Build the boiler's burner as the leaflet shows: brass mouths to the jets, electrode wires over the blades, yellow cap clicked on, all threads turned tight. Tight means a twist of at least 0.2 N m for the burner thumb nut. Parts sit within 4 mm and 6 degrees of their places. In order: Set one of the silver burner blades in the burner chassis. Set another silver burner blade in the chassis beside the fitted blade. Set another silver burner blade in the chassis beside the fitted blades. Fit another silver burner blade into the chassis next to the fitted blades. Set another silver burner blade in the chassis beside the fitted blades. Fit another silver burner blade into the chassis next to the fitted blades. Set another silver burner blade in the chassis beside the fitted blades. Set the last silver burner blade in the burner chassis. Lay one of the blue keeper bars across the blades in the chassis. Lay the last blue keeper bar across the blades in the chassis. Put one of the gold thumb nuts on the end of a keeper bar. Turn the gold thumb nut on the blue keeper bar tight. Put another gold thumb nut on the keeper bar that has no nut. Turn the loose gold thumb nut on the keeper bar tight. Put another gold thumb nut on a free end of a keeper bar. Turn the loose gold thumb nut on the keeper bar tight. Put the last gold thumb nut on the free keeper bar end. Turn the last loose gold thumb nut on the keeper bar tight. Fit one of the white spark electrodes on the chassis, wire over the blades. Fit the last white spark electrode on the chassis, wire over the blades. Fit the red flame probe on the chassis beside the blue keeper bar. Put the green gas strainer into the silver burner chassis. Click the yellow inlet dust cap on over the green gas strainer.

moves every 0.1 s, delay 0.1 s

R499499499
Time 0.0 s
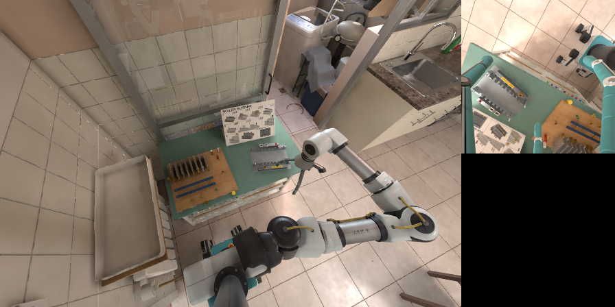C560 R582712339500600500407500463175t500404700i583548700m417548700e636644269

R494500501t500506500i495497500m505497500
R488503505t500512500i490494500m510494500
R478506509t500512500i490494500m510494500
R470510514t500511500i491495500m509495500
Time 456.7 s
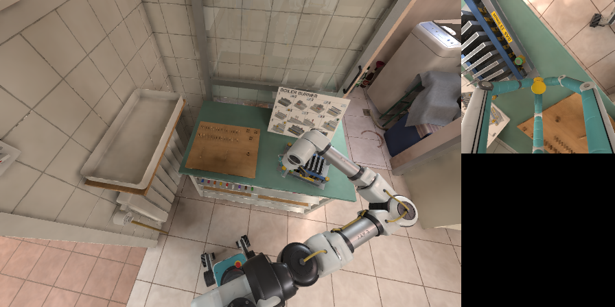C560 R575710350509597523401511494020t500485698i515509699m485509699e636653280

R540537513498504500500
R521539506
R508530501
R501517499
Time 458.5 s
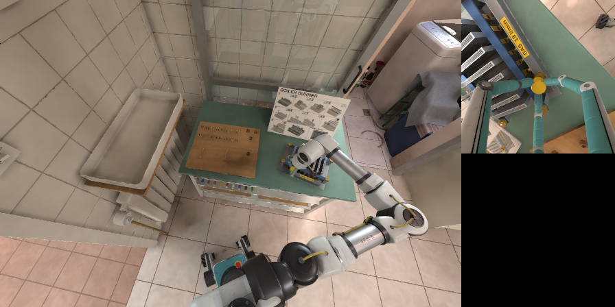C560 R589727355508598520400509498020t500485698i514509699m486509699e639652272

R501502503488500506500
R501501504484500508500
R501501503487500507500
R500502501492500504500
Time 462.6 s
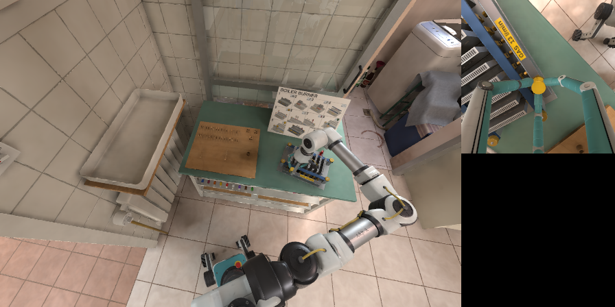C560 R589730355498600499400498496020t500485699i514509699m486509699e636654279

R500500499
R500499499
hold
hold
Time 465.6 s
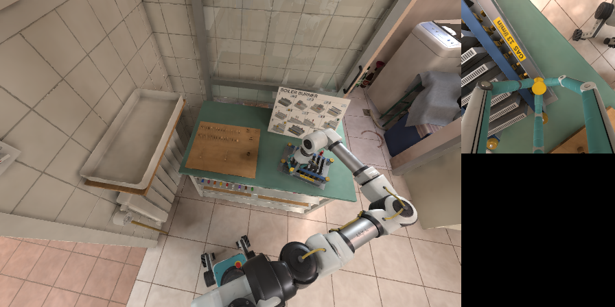C560 R590731356498600499400498496019t500486697i514509698m486509698e637654279

R500497498t500530487i460476478m540476478
R500496498t500523492i469481485m531481485
R500494498t500516495i478486490m523486490
R500493498t500512497i483488493m518488493
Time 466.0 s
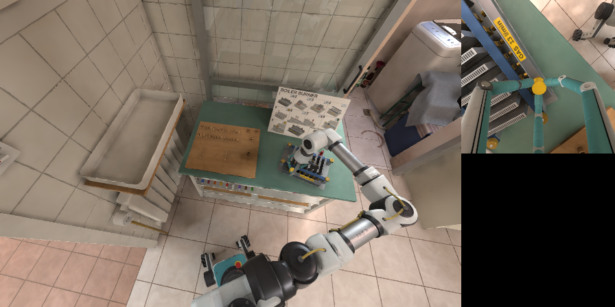C560 R590731355498600499400498496020t500486697i514509699m485510698e637654279

Rt500510498i486491495m515490495
Rt500508498i488492496m513492496
Rt500504499i493495497m508495497
Rt500503499i495496498m507495498
hold
Rt500502499i496497498m505496498
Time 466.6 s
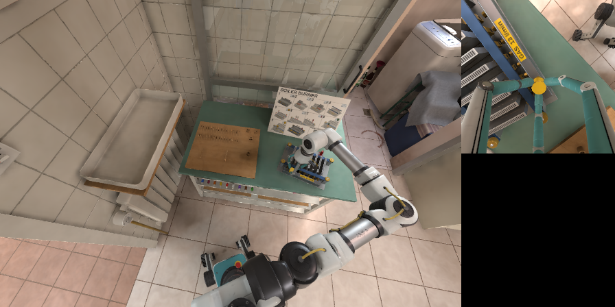C560 R590730355498600499400498496023t500484699i515510699m484511700e637654278

Rt500501500i499499499m502499499
Rt500499500i501500500m500500499
Rt500499500i501501500m499500500
R499497499t500498500i502501500m499500500
Rt500497500i502501500m499501500
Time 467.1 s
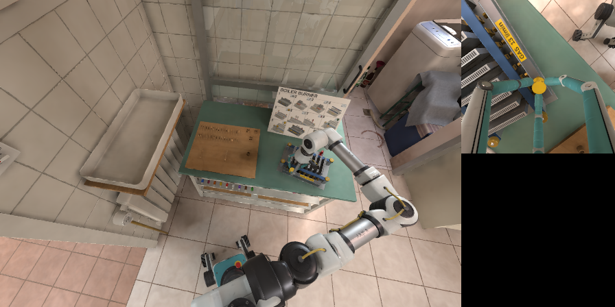C560 R590730355498600499400498496026t500483699i516511699m482512700e637654278

Rt500494500i505502500m496502499
Rt500488500i509505500m491505499
Ri508504500m492504500
Rt500493500m495502500
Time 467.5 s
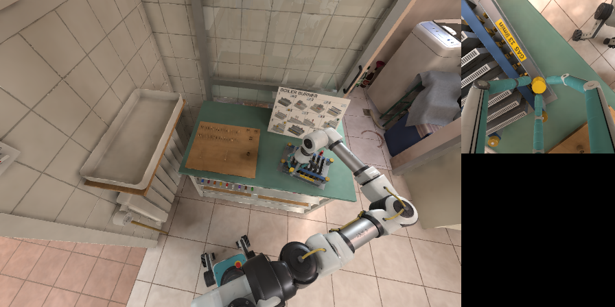C560 R590730355498600499400498496038t500476699i522513699m478514699e637654279

hold
Ri501500500
R499498499
R499492499
R499485499
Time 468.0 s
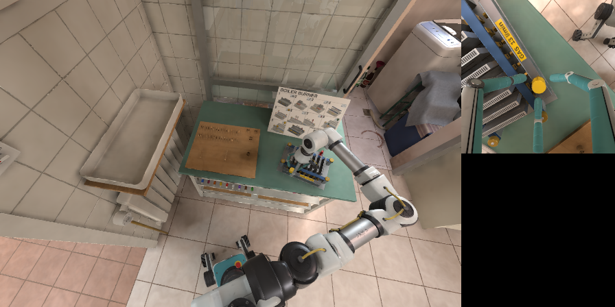C560 R590729355498600499400498496050t500469699i527516700m473516699e636654279

R499477499
R500470499
R505457499
R513448500500500499500
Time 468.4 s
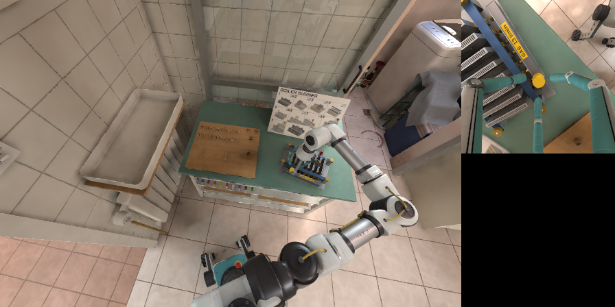C560 R590720355498600499400498496050t500469699i527516700m473516699e636653279

R531449501
R550458503
R565471504500500499500
R571480505e505500488
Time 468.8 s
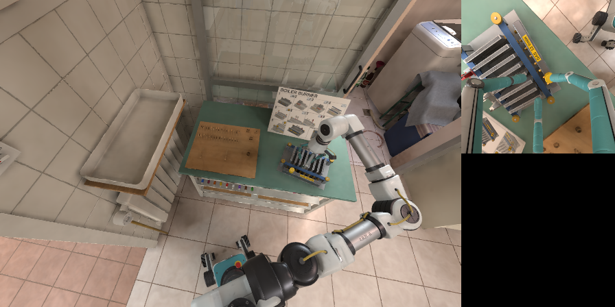C560 R602706357498600499400498496050t500469699i527516700m473516699e637652277

R570485505
R565487505
R553489503
R541491501501500498500
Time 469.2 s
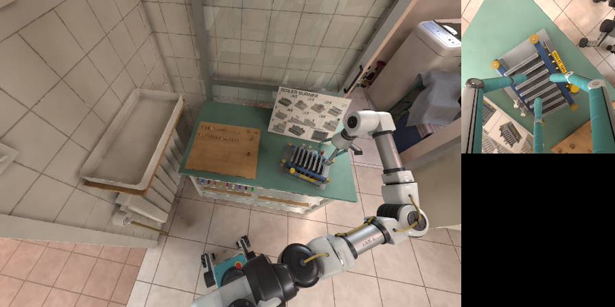C560 R626700358498600499400498496050t500469699i527516700m473516699e639651272

R523494500
hold
hold
hold
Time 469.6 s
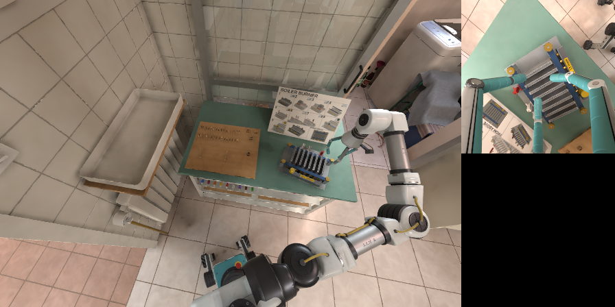C560 R634699359500600500400500496050t500469699i527516700m473516699e639651272

hold
hold
hold
hold
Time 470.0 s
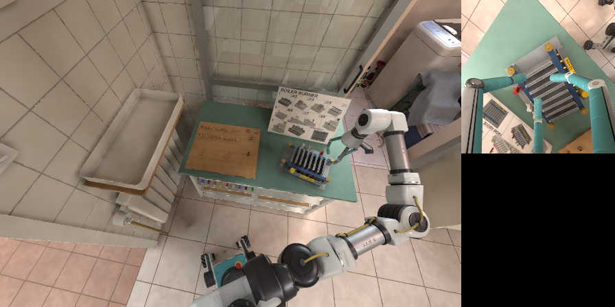C560 R634699359500600500400500496050t500469699i527516700m473516699e639651272

hold
hold
hold
hold
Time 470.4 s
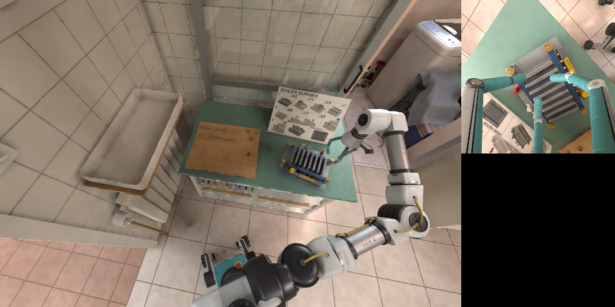C560 R634699359500600500400500496050t500469699i527516700m473516699e639651272

done
